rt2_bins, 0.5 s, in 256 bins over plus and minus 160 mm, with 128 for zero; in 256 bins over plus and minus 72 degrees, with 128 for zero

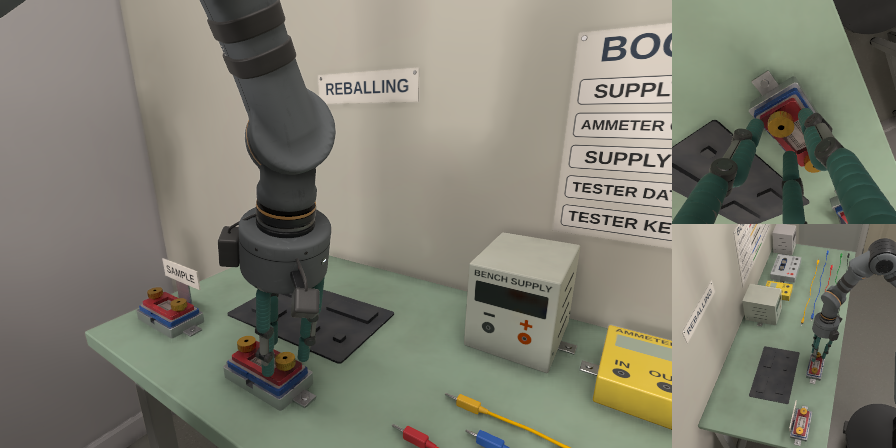R 455 -44 60, 9 24 -97, -98 -16 -13, 43. Base. Camera 146 -393 384, 74 59 -31, 61 -79 -4

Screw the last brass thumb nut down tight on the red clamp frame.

0 126 122 127 106 136 127 169 128 128 128
